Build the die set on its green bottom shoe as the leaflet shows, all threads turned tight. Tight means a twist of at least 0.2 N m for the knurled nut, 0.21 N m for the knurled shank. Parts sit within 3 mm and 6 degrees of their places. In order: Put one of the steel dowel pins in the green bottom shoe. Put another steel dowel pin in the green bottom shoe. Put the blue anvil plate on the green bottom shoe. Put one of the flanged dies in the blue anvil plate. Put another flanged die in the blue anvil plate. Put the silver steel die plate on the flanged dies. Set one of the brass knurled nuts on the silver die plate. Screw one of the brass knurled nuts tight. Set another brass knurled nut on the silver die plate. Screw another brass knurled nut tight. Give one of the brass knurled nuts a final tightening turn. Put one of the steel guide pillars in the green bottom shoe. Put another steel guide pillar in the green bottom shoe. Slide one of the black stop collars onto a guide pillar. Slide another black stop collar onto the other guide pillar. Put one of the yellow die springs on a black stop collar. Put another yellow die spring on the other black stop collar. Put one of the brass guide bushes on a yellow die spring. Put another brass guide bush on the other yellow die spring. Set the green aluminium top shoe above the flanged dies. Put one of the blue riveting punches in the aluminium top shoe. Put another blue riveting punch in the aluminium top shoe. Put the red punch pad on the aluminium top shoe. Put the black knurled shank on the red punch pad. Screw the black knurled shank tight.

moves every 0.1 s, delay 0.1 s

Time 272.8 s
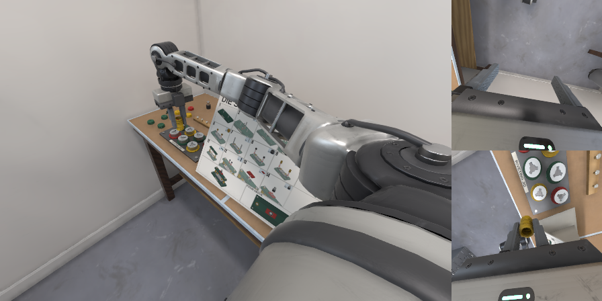C540 R458580379500600500579500561025e518539342 L394533266500600500431500428110e398490195 E454540

B425500499
B425500500
B426500500
B426500500
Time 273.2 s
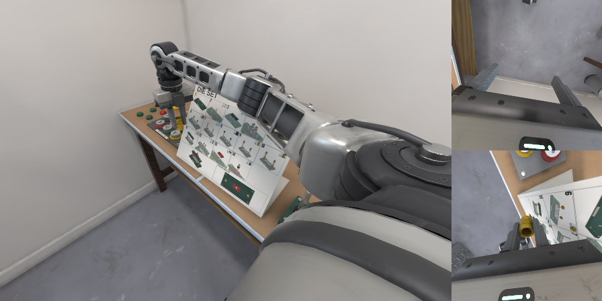C539 R458580379500600500579500561025e521539340 L394533266500600500431500428110e401490192 E454540

B427500499
B428500499
B430500500
B432500500
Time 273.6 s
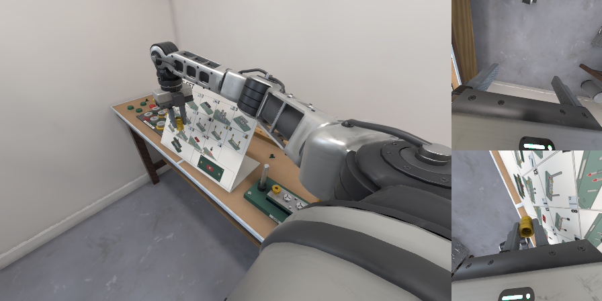C539 R458580379500600500579500561025e521539340 L393533266500600500431500428110e400490192 E454540

B435500500
B438500499
B441500500
B444500500
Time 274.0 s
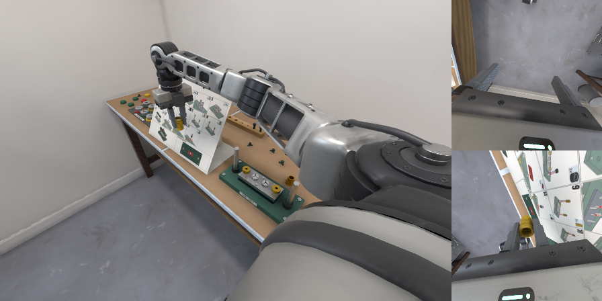C539 R458580379500600500579500561025e520539340 L393533266500600500431500428110e400490193 E454540

B448500500
B453500499
B458500499
B462500500
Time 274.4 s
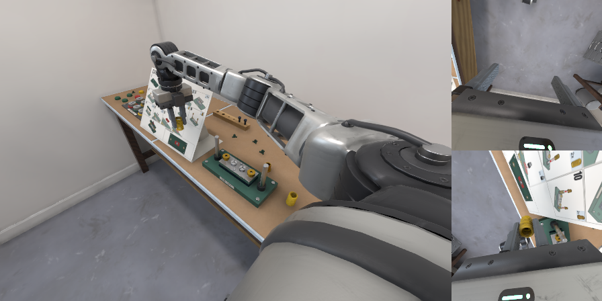C539 R458579379500600500579500561025e518539343 L393533266500600500431500428110e398490195 E454540

B466500500
B471500500
B477500500
B483500500
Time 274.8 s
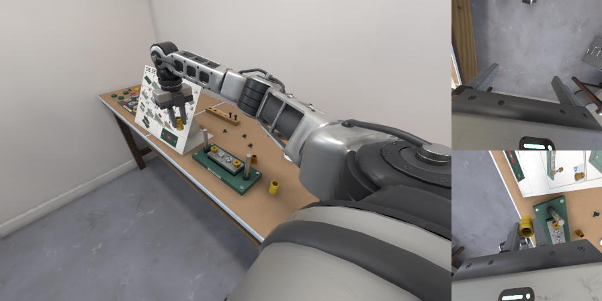C539 R458579379500600500579500561025e518539343 L393533266500600500431500428110e398490195 E454540

B488500500
B493500500
hold
hold
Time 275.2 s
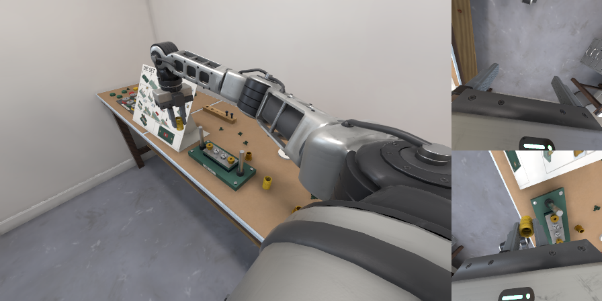C539 R458580379500600500579500561025e518539342 L393533266500600500431500428110e398490195 E454540

hold
hold
hold
R509500495500499500500
